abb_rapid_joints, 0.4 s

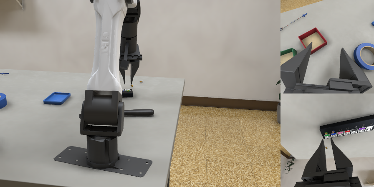R joints 14 27 86 48 86 -11, 473 -196 875, 30 14 -94, -43 90 0, 18. L joints -52 -40 157 38 39 111, 291 339 940, 77 -27 -57, -42 -90 -14, 75. Camera -505 -576 1167, 90 31 -30, 33 -94 1
T_ROB_R: MoveAbsJ [13.8,26.6,86.4,47.9,86.3,-11.1], vmax, fine, tool0;
T_ROB_R: g_MoveTo 18.4;
T_ROB_L: MoveAbsJ [-51.8,-39.8,157.0,38.1,39.2,110.7], vmax, fine, tool0;
T_ROB_L: g_MoveTo 75.0;

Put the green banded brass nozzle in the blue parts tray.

T_ROB_R: MoveAbsJ [13.8,26.9,86.4,47.4,86.3,-11.6], vmax, fine, tool0;
